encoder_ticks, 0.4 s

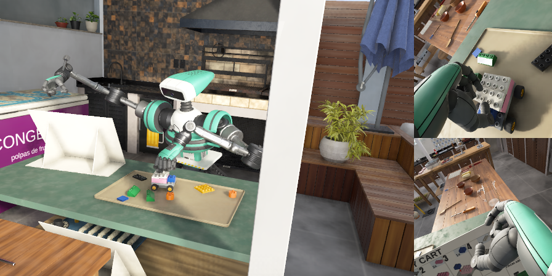R joints -16 108 55 68 136 -67 28, 580 -421 338, 20 80 -57, 97 -25 -1, 22, tips 16 21 106, 17 73 107, 6 44 74, -10 40 66, -22 39 59. L joints 72 64 -43 125 66 -83 37, 510 199 70, 0 -1 -100, -96 26 -1, 12, tips 17 -27 106, 18 -65 108, 6 -43 74, -10 -40 66, -21 -39 59. Torso joints 152. Base. Camera 1514 989 568, -83 -49 -25, -52 85 7
1865,3277,2671,2825,3596,1286,2372,22,16,21,106,17,73,107,6,44,74,-10,40,66,-22,39,59,2872,2778,1564,3476,2801,1107,2471,12,17,-27,106,18,-65,108,6,-43,74,-10,-40,66,-21,-39,59,152,0,0,2048

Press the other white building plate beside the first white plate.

1865,3277,2671,2825,3596,1286,2372,23,16,21,106,17,73,107,6,44,74,-10,40,66,-21,39,59,2868,2783,1565,3478,2802,1112,2470,7,17,-31,106,18,-61,108,6,-43,74,-10,-40,66,-21,-39,60,152,0,0,2048
